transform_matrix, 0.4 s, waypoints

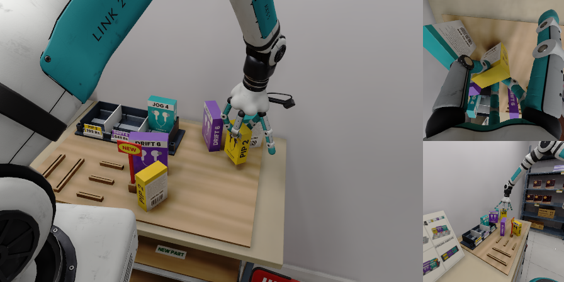R 608 -286 145, 11 6 -99, -50 87 0, 30, tips 0 -24 146, 102 -33 138, 11 20 145, -10 20 145, -101 -33 139. Base. Camera -67 -183 637, 78 -3 -63, 3 -100 9
matrix: -0.859 -0.501 0.106 0.608 -0.497 0.865 0.062 -0.286 -0.123 0.001 -0.992 0.145; gripper: 0.030; thumb: 0.000 -0.024 0.146; index: 0.102 -0.033 0.138; middle: 0.011 0.020 0.145; ring: -0.010 0.020 0.145; little: -0.101 -0.033 0.139
base: 0.000 0.000 0.000

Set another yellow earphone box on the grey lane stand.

matrix: -0.855 -0.508 0.101 0.610 -0.503 0.861 0.067 -0.281 -0.121 0.006 -0.993 0.244; gripper: 0.015; thumb: 0.000 0.009 0.123; index: 0.093 -0.030 0.143; middle: 0.002 -0.006 0.129; ring: -0.002 -0.005 0.130; little: -0.100 -0.033 0.140
